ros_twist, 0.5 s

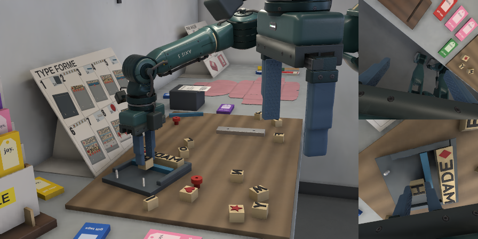R 580 -182 64, 0 0 -100, -54 -84 0, 27. L 353 270 288, 0 0 -100, 18 -98 0, 110. Base. Camera 454 699 430, 5 -95 -30, -100 -4 -3

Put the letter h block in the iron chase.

right_twist: {linear: {x: -0.017, y: -0.025, z: -0.021}, angular: {x: 0.00, y: 0.00, z: 0.00}}
right_gripper: {position: 0.018}
left_twist: {linear: {x: 0.000, y: 0.000, z: 0.000}, angular: {x: 0.00, y: 0.00, z: 0.00}}
left_gripper: {position: 0.110}
cmd_vel: {linear: {x: 0.000, y: 0.000}, angular: {z: 0.000}}
